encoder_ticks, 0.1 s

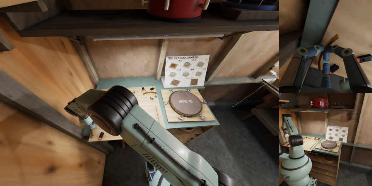R joints -55 51 75 -10 46 159, 345 520 43, 6 5 -100, -12 -99 -6, 4, tips 0 -12 147, 6 6 144, -7 6 144. Torso joints 281. Base. Head -5 50. Camera 49 204 707, 64 -6 -77, -9 -100 0
1420,2629,2901,1932,2568,3854,4,0,-12,147,6,6,144,-7,6,144,281,0,0,2048,1991,2616

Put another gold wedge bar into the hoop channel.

1443,2559,2949,1939,2591,3698,0,0,-3,142,0,0,140,-2,1,141,281,0,0,2048,1992,2616
